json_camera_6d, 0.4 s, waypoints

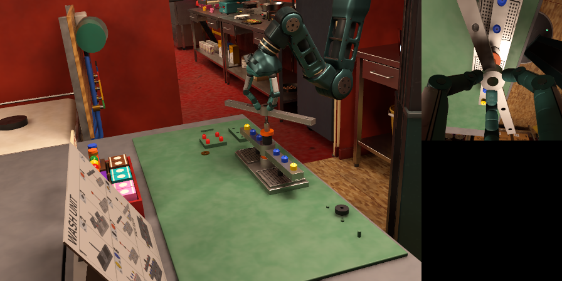R 161 -104 1276, 9 93 37, 99 -6 -9, 28, tips 0 -23 152, 22 13 152, -16 9 151. Base. Camera 1487, -9 -93 -37
{"arm": {"position": [0.161, -0.104, 1.276], "rotation": [0.065, -0.374, 0.925, 0.994, -0.061, -0.095], "gripper": 0.028, "thumb": [0.000, -0.023, 0.152], "index": [0.022, 0.013, 0.152], "middle": [-0.016, 0.009, 0.151]}, "base": [0.000, 0.000, 0.000]}

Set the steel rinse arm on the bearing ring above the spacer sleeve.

{"arm": {"position": [0.163, -0.084, 1.285], "rotation": [0.066, -0.367, 0.928, 0.994, -0.059, -0.094], "gripper": 0.013, "thumb": [0.001, -0.003, 0.143], "index": [-0.006, -0.003, 0.134], "middle": [0.008, 0.001, 0.137]}, "base": [0.000, 0.000, 0.000]}
